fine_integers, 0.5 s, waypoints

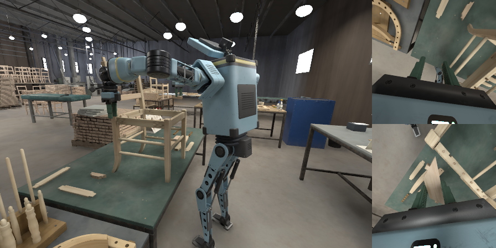R 473 0 1134, 1 0 -100, 9 100 0, 34. L 261 666 1073, -1 0 -100, 69 -72 0, 43. Base. Camera -622 1011 1253, 68 -69 -24, -71 -71 2
47326,-7,113431,1458,31304,-69,3424,26104,66599,107319,-29121,-11713,76,4322,0,0,0

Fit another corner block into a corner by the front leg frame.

47412,-48,113402,1456,31316,-71,31,26185,66555,107316,-29122,-11710,75,4322,-3592,7150,-825
